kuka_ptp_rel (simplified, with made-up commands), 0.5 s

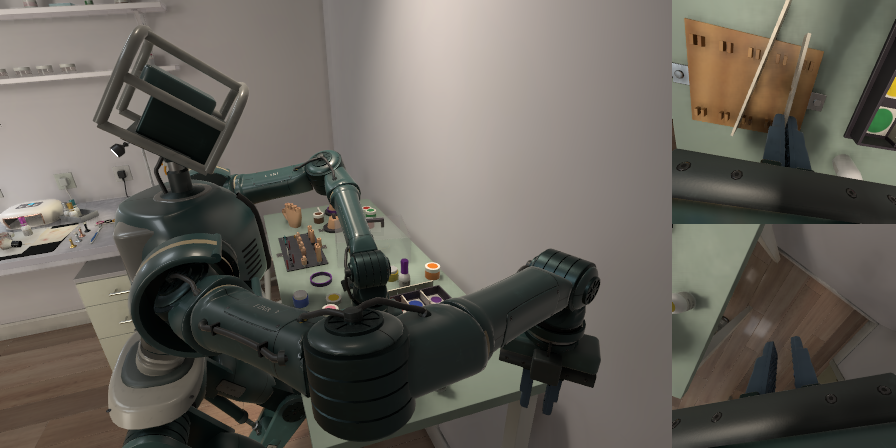R joints 117 59 -122 84 -76 83 -25, 496 -403 118, 0 0 -100, 71 -70 0, 18. L joints 103 -19 -109 81 -73 70 3, 326 -174 41, 0 0 -100, 100 -3 0, 2. Torso joints 294. Base. Camera 145 -714 596, 21 89 -41, 96 -26 -7

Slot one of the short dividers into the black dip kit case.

R: PTP_REL {A1 -0.04, A2 -0.03, A3 0.00, A4 -0.08, A5 0.03, A6 -0.01, A7 -0.06}
L: PTP_REL {A1 3.06, A2 6.76, A3 -1.37, A4 -5.55, A5 5.19, A6 2.46, A7 22.28}
L: GRIP(0.0)
